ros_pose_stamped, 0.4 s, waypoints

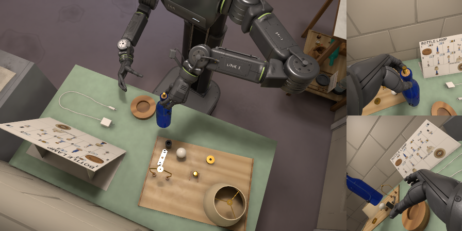R 397 -87 143, 23 97 -3, 97 -23 1, 81, tips 13 -9 104, 18 87 105, 3 88 105, -10 88 102, -24 86 87. L 470 141 344, 21 -45 -87, -91 -42 -1, 22, tips 12 -21 104, 20 -55 105, 5 -55 105, -8 -35 47, -18 -35 43. Base. Camera 789 371 1126, -33 -20 -92, -56 83 2
right_pose: {position: {x: 0.3970, y: -0.0873, z: 0.1426}, orientation: {x: -0.563, y: -0.448, z: -0.546, w: 0.430}}
right_gripper: {position: 0.0806}
right_thumb: {thumb_x: 0.0128, thumb_y: -0.0086, thumb_z: 0.1035}
right_index: {index_x: 0.0177, index_y: 0.0870, index_z: 0.1050}
right_middle: {middle_x: 0.0033, middle_y: 0.0881, middle_z: 0.1052}
right_ring: {ring_x: -0.0105, ring_y: 0.0879, ring_z: 0.1022}
right_little: {little_x: -0.0236, little_y: 0.0858, little_z: 0.0870}
left_pose: {position: {x: 0.4704, y: 0.1414, z: 0.3436}, orientation: {x: 0.812, y: -0.523, z: 0.219, w: 0.138}}
left_gripper: {position: 0.0220}
left_thumb: {thumb_x: 0.0122, thumb_y: -0.0207, thumb_z: 0.1043}
left_index: {index_x: 0.0201, index_y: -0.0551, index_z: 0.1055}
left_middle: {middle_x: 0.0045, middle_y: -0.0554, middle_z: 0.1052}
left_ring: {ring_x: -0.0081, ring_y: -0.0355, ring_z: 0.0470}
left_little: {little_x: -0.0184, little_y: -0.0353, little_z: 0.0425}
base: {forward: 0.0000, left: 0.0000, turn_left: 0.000}

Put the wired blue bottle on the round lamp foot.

right_pose: {position: {x: 0.3968, y: -0.0874, z: 0.1426}, orientation: {x: -0.563, y: -0.448, z: -0.546, w: 0.430}}
right_thumb: {thumb_x: 0.0127, thumb_y: -0.0089, thumb_z: 0.1046}
right_index: {index_x: 0.0177, index_y: 0.0870, index_z: 0.1053}
right_middle: {middle_x: 0.0033, middle_y: 0.0887, middle_z: 0.1053}
right_little: {little_x: -0.0236, little_y: 0.0859, little_z: 0.0871}
left_pose: {position: {x: 0.4284, y: 0.0398, z: 0.3176}, orientation: {x: 0.757, y: -0.598, z: 0.206, w: 0.163}}
left_gripper: {position: 0.0074}
left_thumb: {thumb_x: 0.0155, thumb_y: -0.0467, thumb_z: 0.0948}
left_index: {index_x: 0.0179, index_y: -0.0401, index_z: 0.1004}
left_middle: {middle_x: 0.0046, middle_y: -0.0428, middle_z: 0.0994}
left_ring: {ring_x: -0.0081, ring_y: -0.0356, ring_z: 0.0469}
left_little: {little_x: -0.0182, little_y: -0.0353, little_z: 0.0424}
